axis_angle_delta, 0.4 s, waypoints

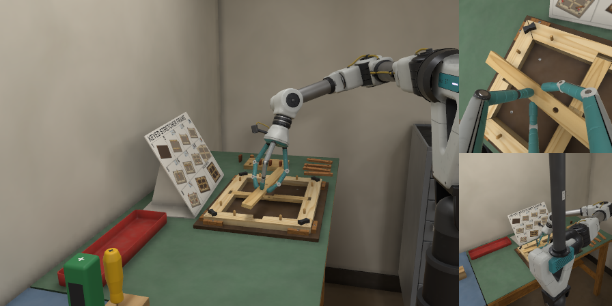R 477 -286 88, 27 38 -89, -17 -89 -43, 20, tips 0 -9 196, 20 7 199, -18 6 199. Base. Camera 426 961 556, 12 -96 -27, -99 -12 -2

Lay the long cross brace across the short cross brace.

position: -1.0 -3.5 -2.8; rotation: 0.04 -0.16 0.99 7.1; gripper: 0.5; thumb: 0.0 0.1 0.0; index: -1.5 -0.4 -0.5; middle: 1.5 -0.4 -0.4
